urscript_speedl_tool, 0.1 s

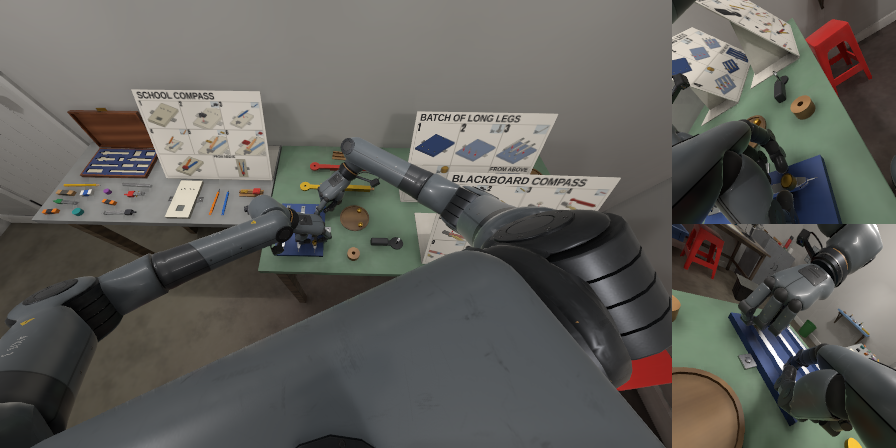R -22 675 434, -13 99 -8, -85 -15 -51, 0, tips 35 77 94, 30 110 121, 6 40 65, -13 37 60. L -71 669 302, -2 100 -1, -96 -2 -29, 9, tips 17 -29 107, 26 -64 108, 6 -44 75, -13 -40 66. Base. Head -24 61. Camera 695, 0 88 48, 100 0 0

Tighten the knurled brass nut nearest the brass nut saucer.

speedl(in_tool([0.000, 0.000, 0.000, 0.00, 0.00, 0.00]), a=5) # right
rq_move(254) # right
set_thumb([0.000, 0.000, 0.000]) # right
set_index([0.000, 0.000, 0.000]) # right
set_middle([0.000, 0.000, 0.000]) # right
set_ring([0.000, 0.000, 0.000]) # right
speedl(in_tool([0.008, 0.004, 0.012, 0.03, -0.01, -1.70]), a=5) # left
rq_move(231) # left
set_thumb([0.000, 0.000, 0.000]) # left
set_index([0.000, 0.000, 0.000]) # left
set_middle([0.000, 0.000, 0.000]) # left
set_ring([0.000, 0.000, 0.000]) # left
set_base([0.000, 0.000, 0.00])
set_head([0.00, 0.00])
